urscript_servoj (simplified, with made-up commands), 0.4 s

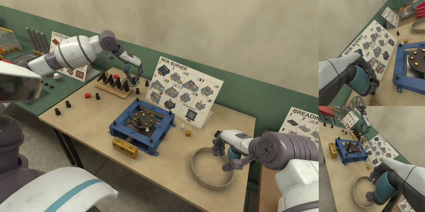R joints 90 105 -54 129 106 -54 -10, 502 -428 240, 0 0 -100, 82 58 0, 35, tips 22 30 153, 34 86 155, 9 86 155. L joints 101 45 -58 96 78 -71 -2, 814 154 190, 1 1 -100, -68 73 0, 9, tips 22 -40 153, 33 -71 155, 8 -68 154. Torso joints 389. Base. Camera 102 -351 768, 67 30 -68, 46 -88 6
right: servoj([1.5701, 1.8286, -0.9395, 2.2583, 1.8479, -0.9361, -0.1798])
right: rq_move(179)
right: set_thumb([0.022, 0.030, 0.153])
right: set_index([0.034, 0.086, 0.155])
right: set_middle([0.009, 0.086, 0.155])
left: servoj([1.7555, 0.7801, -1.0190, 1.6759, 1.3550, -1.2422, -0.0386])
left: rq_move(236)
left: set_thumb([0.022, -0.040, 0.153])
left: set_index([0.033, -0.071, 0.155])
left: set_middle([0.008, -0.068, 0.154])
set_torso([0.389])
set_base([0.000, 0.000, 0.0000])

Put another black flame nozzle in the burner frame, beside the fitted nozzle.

right: servoj([1.5718, 1.8292, -0.9373, 2.2585, 1.8492, -0.9378, -0.1795])
right: rq_move(178)
right: set_index([0.034, 0.087, 0.155])
left: servoj([1.7721, 0.7584, -1.0627, 1.9262, 1.1689, -1.3118, 0.4045])
left: rq_move(255)
left: set_thumb([0.023, -0.054, 0.149])
left: set_index([0.032, -0.064, 0.152])
left: set_middle([0.008, -0.062, 0.151])
set_torso([0.388])
set_base([0.000, 0.000, -0.0002])
